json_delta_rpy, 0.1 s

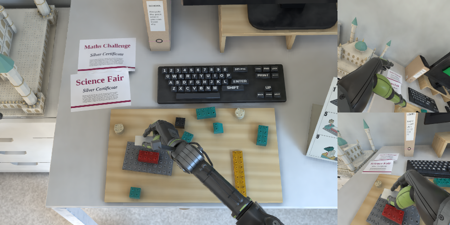R 502 -39 88, 3 68 -73, 100 -5 0, 8, tips 15 29 124, 16 58 125, 7 45 64, -10 41 57, -22 41 52. L 497 328 391, 40 -83 -38, -89 -45 6, 96, tips 15 12 123, 21 -106 124, 4 -106 125, -13 -107 122, -28 -104 102. Base. Camera 5 -183 1395, 41 5 -91, 2 -100 -5

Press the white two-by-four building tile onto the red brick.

{"right": {"position": {"x": -13.4, "y": -3.0, "z": -3.6}, "rotation": {"roll": -0.1, "pitch": -0.1, "yaw": -1.5}, "grip": 0.00, "thumb": {"thumb_x": 0.0, "thumb_y": 1.0, "thumb_z": -0.8}, "index": {"index_x": -0.2, "index_y": -2.1, "index_z": -1.0}, "ring": {"ring_x": -0.9, "ring_y": 1.0, "ring_z": -0.9}}}
